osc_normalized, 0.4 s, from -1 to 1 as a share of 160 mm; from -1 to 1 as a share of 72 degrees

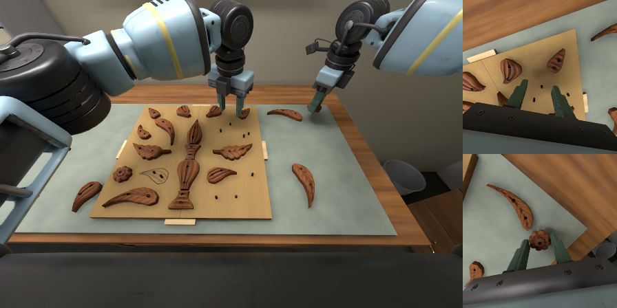R 633 -271 73, 0 0 -100, 76 -65 0, 42. L 604 3 75, 0 0 -100, -51 -86 0, 48. Base. Head 0 55. Camera 220 0 386, 57 0 -82, 0 -100 0

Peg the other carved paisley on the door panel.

[-0.349, 0.329, 0.006, 0.001, 0.001, 0.062, 0.41, -0.359, 0.535, 0.006, 0.000, -0.003, -0.026, 0.13, 0.000, 0.000, 0.000, 0.000, 0.000]
